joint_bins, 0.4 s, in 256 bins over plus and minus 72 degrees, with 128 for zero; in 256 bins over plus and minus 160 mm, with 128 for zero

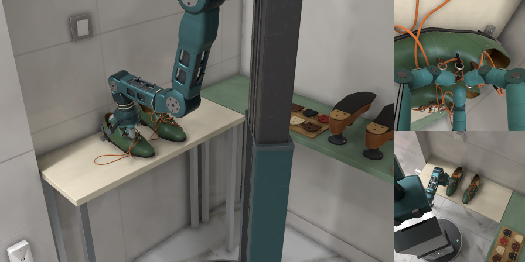R joints 40 7 89 -5 -101 29, 346 -308 97, 13 -61 -78, 35 -71 61, 15, tips 0 -16 136, 14 8 137, -14 8 137. Torso joints 829. Base. Camera 148 1215 934, -4 -87 -49, -100 5 -1

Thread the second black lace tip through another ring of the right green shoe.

113 150 85 128 143 202 27 128 128 128 128 128 128 128 128 128 128 128 128 128
